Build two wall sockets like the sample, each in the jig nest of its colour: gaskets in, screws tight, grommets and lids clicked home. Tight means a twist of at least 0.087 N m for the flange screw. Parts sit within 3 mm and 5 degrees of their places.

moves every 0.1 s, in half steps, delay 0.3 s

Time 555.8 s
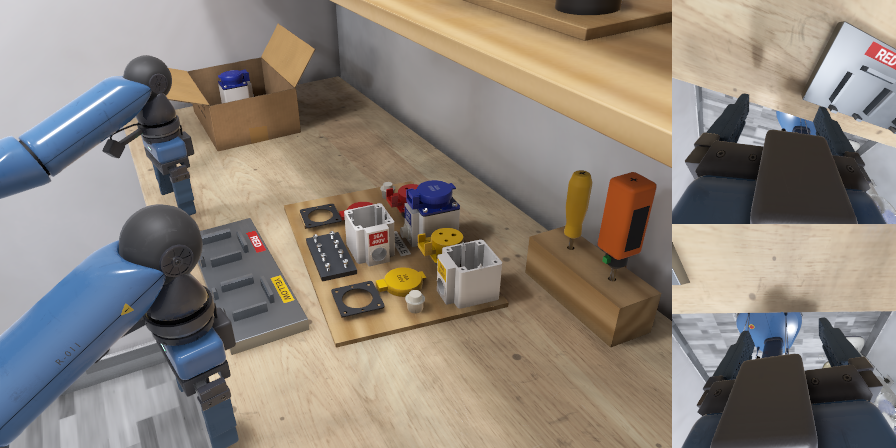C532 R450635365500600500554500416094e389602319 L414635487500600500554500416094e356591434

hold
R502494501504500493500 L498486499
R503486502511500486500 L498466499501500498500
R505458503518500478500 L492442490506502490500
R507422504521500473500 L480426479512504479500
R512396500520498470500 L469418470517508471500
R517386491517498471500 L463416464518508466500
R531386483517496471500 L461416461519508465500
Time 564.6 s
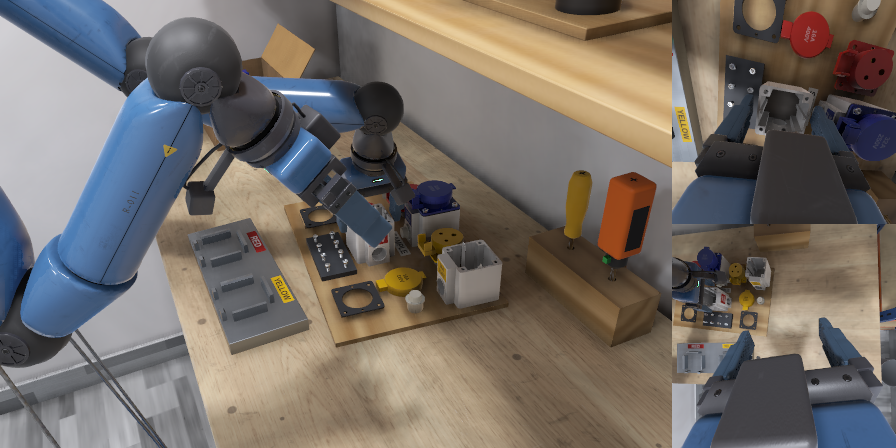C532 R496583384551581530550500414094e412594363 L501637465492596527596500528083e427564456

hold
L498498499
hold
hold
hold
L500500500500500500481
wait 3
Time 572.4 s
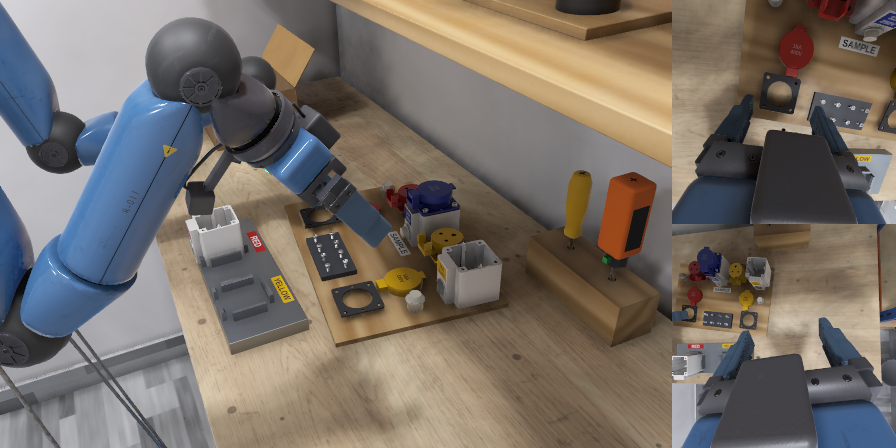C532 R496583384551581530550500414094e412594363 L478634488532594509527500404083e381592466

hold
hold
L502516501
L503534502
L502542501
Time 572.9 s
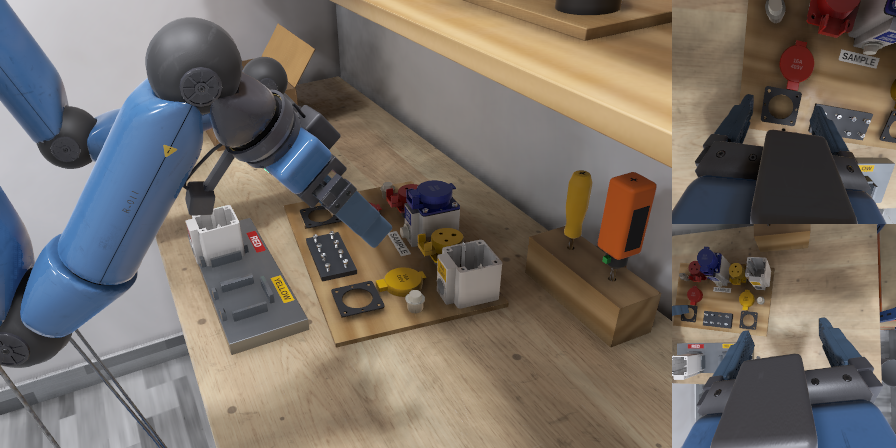C532 R495583384551581530550500414094e412594363 L481635490533594509526500403083e385591467

L500542500
L498538499
L498530499
L500516500
L500506500
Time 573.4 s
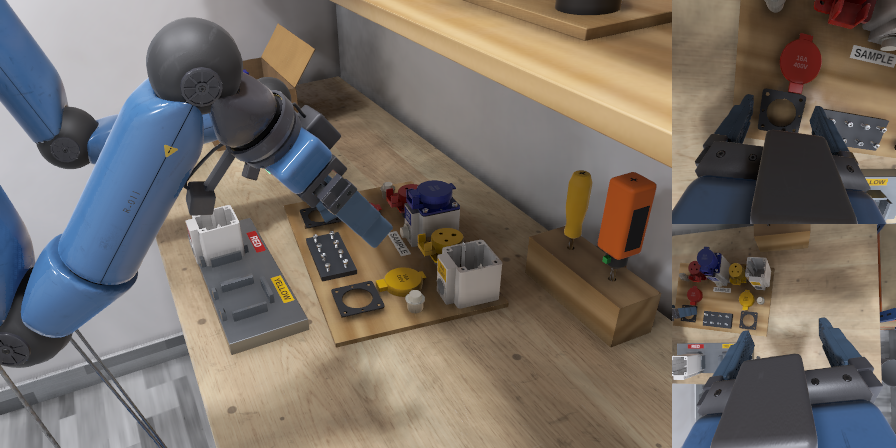C532 R496583384551581530550500414094e412594363 L482644491533594509526500403083e384591467

hold
hold
L500498500500502500483
hold
hold
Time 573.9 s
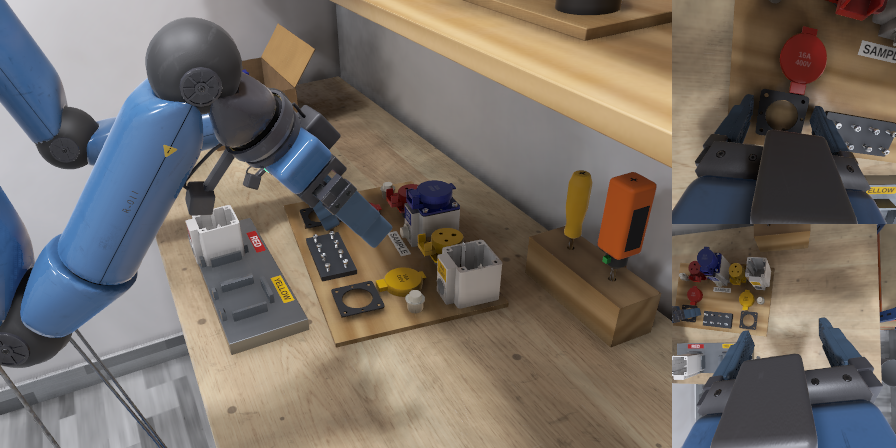C532 R496583384551581530550500414094e412594363 L482648491533594509526500403083e384591467

hold
hold
hold
L500496500
L498478499
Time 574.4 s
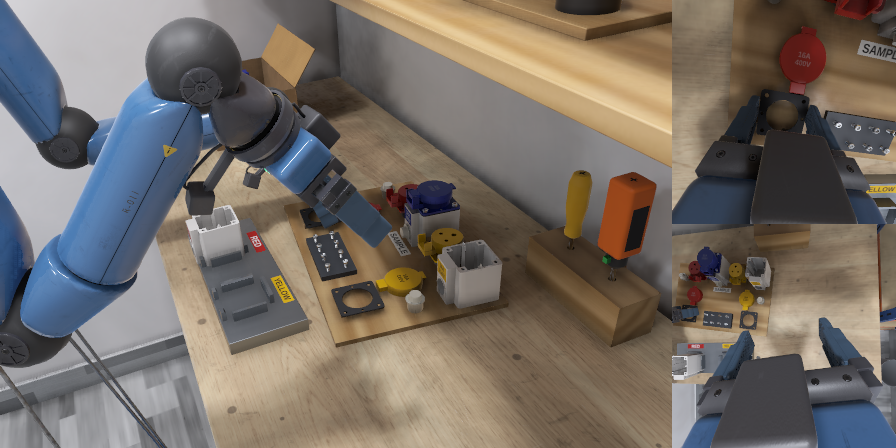C532 R496583384551581530550500414094e412594363 L482648491533594509525500403068e384591467

L493458496
L474444485500498500500
L453438473500494500500
L431448459500492500500
L417462451500492500500
L412468448500494500500
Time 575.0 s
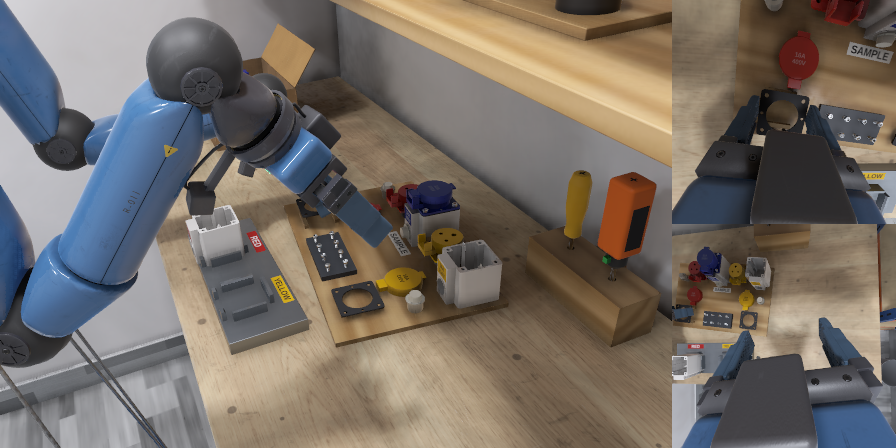C532 R496583384551581530550500414094e412594363 L479640489533594509526500403068e382592466

L412468448500494500500
L413468446499492502500
L415470447499492502500
L422478452500492500500
L433486460500494500500
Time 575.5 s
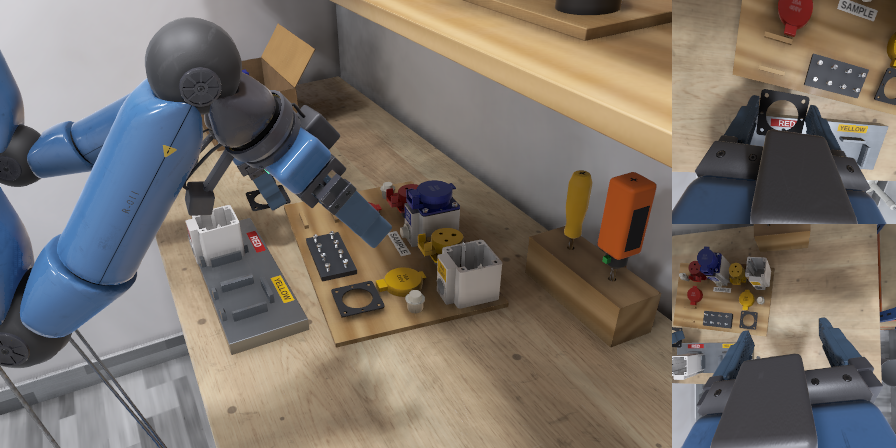C532 R495583384551581530550500414094e412594362 L458628476533594511532500405068e362595462

L457506475
L481524489
L495520497
hold
hold
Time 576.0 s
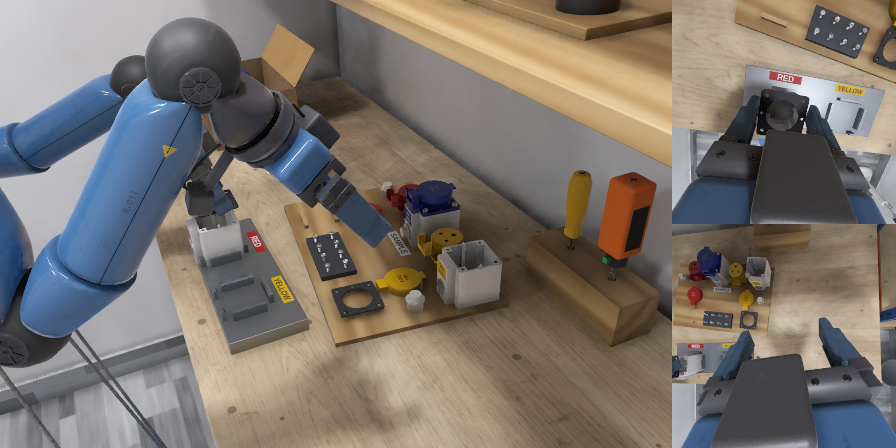C532 R495583384551581530550500414094e412594362 L439623465532594513538500407068e345594462

L500500500
hold
L500504500
L500510500
L502512501500498500500
